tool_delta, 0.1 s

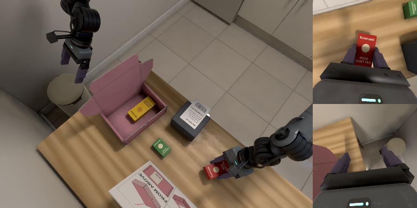R -299 625 402, -45 81 -37, -63 0 78, 94. L 255 769 65, -45 88 -17, -34 1 94, 48. Base. Camera 1595, 2 92 40, 100 -3 0

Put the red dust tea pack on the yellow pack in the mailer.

R500499500 L522504458503501494490 B500500500
